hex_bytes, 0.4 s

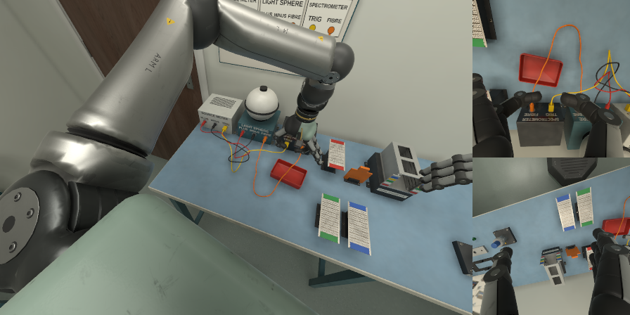R 458 308 151, 0 100 0, -84 0 55, 126, tips 0 -75 145, 23 74 147, 0 74 147, -23 74 147. L 188 464 406, -5 100 1, -92 -5 38, 27, tips 0 23 129, 23 -102 129, 0 -22 131, -23 -100 131. Base. Head 33 51. Camera 1478, 0 78 63, 100 0 0

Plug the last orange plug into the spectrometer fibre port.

8008008008008008000008008008008008008008008008008008008008087FE7EE800800800C8F800800800800800800800800800800800800800800800800800
